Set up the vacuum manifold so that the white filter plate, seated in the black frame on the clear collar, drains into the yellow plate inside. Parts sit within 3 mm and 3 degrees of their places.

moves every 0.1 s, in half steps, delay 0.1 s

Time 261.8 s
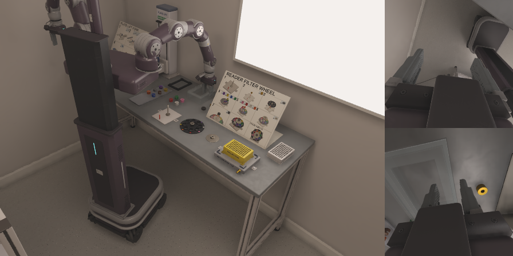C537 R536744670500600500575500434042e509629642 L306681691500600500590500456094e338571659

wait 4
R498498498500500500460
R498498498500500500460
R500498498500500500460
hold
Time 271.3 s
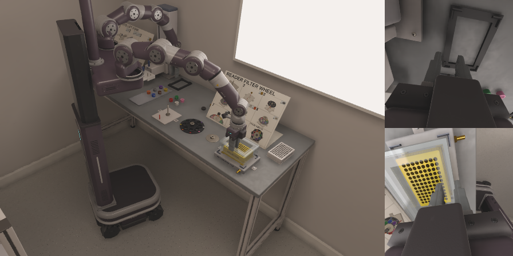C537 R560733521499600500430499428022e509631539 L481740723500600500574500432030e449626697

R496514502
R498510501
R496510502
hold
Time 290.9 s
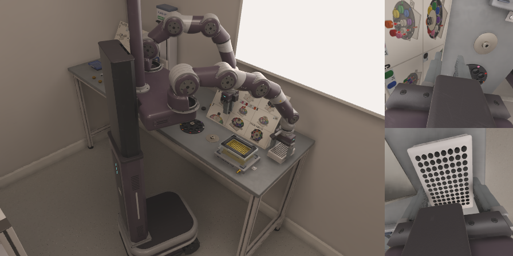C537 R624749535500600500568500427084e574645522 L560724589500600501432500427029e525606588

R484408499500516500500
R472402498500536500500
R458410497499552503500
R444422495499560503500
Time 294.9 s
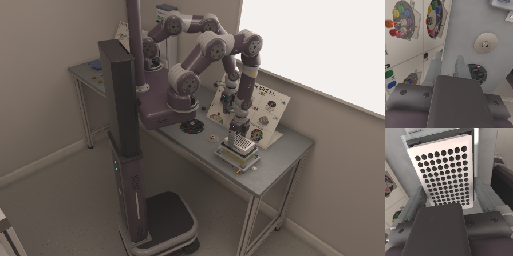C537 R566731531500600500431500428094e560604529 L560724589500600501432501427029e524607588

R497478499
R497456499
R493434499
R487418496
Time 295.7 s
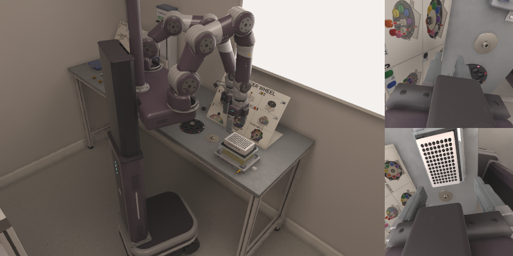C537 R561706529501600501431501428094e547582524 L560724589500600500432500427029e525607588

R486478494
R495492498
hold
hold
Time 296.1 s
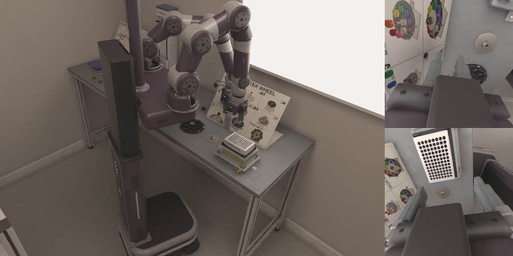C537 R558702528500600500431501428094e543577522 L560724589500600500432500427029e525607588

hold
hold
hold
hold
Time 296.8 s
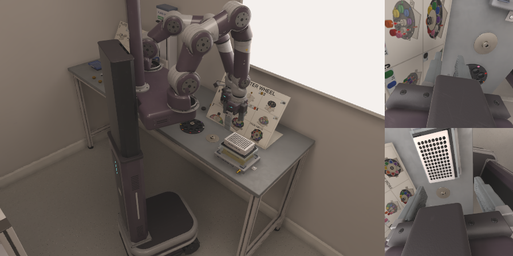C537 R558702528500600500431500428094e543577522 L560724589500600501432501427029e525607588

done
